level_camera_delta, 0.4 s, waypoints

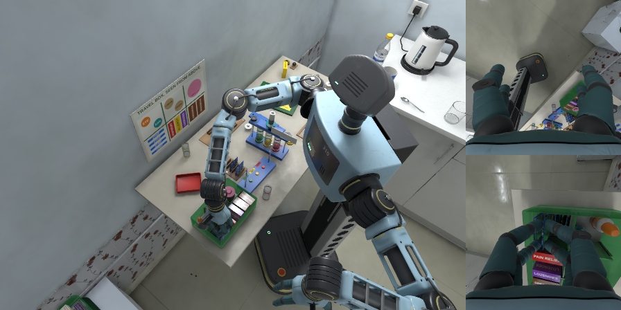R -27 1110 438, 12 97 -23, -79 23 57, 0, tips 19 -8 131, 19 9 130, -19 8 130, -19 -10 132. L 192 872 157, 0 100 1, -99 0 11, 112, tips 19 66 131, 19 -66 131, -19 -66 131, -19 66 131. Base. Camera 1190, 1 82 57, 100 -1 0

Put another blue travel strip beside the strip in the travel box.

R500500501500500500506t500497500i500503500m500503500r500497500 L500500500499500500500 B500500500
